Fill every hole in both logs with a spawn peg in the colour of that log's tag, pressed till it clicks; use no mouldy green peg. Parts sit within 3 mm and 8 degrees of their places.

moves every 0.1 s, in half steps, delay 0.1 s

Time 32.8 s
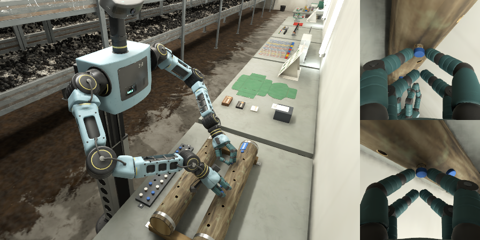C533 R551691410570572503474522594016t518485631i519518631m481507631r481490631e440637387 L565695455540553425578437498016t519515631i519483631m481492630r481509630e523637564

R500478481i500501500 L506472506i500499500m500492501
R502490477m500505500 L515480502m500496500
R505502481 L517492497
R504512488 L516506495
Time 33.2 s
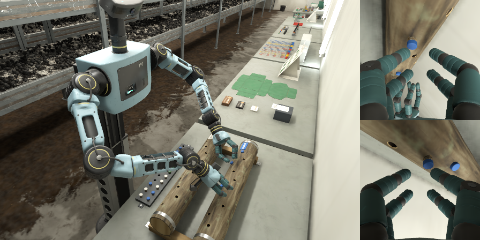C533 R551687407570572503474522594026t518480631i519522631m481519631r481481631e440635386 L566690456540553425578437498025t519520631i519479631m481481631r481519631e524634566

R506518494 L512514493m500499500
R505524497500500500500 L515518493
R508532495i500500501 L520522490
R511536491i500501502 L523526488
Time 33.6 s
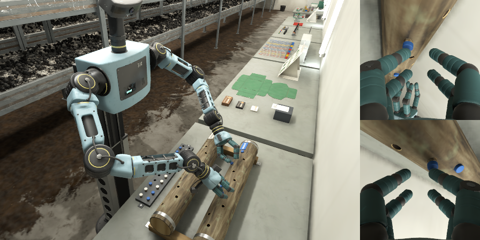C533 R552688406570571503474522594023t518480631i519519630m481520631r481480631e441635386 L567691455540553425578437498024t519520631i519480631m481480631r481520631e525634564

R510534489 L521522489
Ri500503503
Ri500504503
Ri500505503 Li500498502
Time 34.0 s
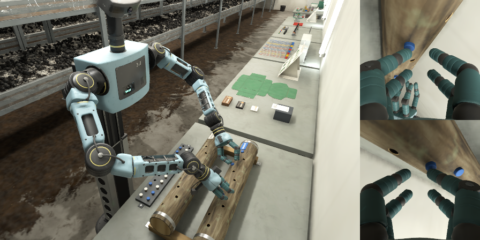C533 R552690407570571504474521594021t518480631i519517629m481520631r481480631e442635387 L568693455540553425578438498023t519520631i519481630m481480631r481520631e525634562

Ri500506503
Ri500507504 Li500498503
R494506499 L503502501502498499500i500497503
R472476512499500503500i500508504 L473478514502496503500
R442452531501500506500 L443458533504492510500i500497503
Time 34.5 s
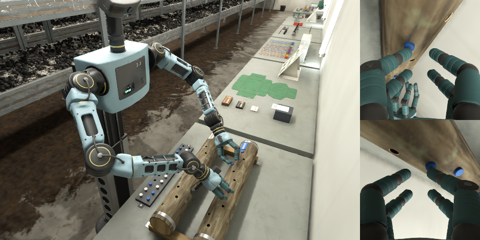C533 R551690406570571503474521594021t518480631i519518631m481520631r481480631e442635387 L568692455540554426579438498023t519520631i519481631m481480631r481520631e526634562

R412436548503500508500 L413440549503490517500i500498501
R383438558504500510500i500499498 L394440568505486523500i500500499
R369452562505500508500i500497498 L390446577507484526500i500501498
R370470560506498510500i500496498 L396462579508484528500i500501499
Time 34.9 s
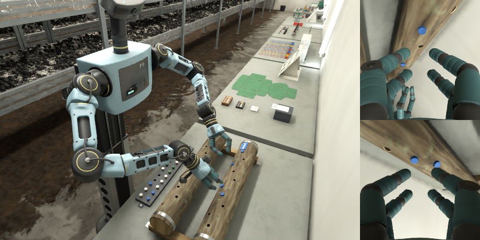C533 R538681413567574504473518595027t518480631i519523633m481520631r481480631e432633382 L555684463539560430584446502025t519520631i519479632m481480631r481520631e523630573

R375488556507498512500i500498499 L403478579509484530500
R377502555506498513500 L406494580507484531500
R377514555506500513500 L405506582507484531500
R375526556506500513500 L405520585507484531500
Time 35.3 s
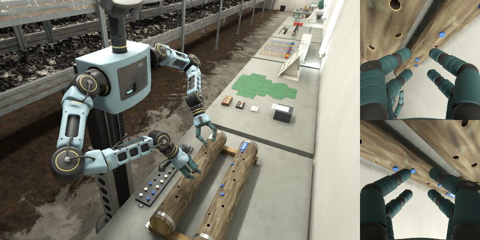C533 R517679423562578507472514595024t518480631i519521631m481520631r481480631e420630378 L539681477535569436592461508025t519520631i519479631m481480631r481520631e519624584

R375538556507500512500 L406534584509482530500
R380554553507500512500 L411550581510482531500
R387566549507500512500 L417564575509482530500
R395578544506500513500 L426576570509484530500
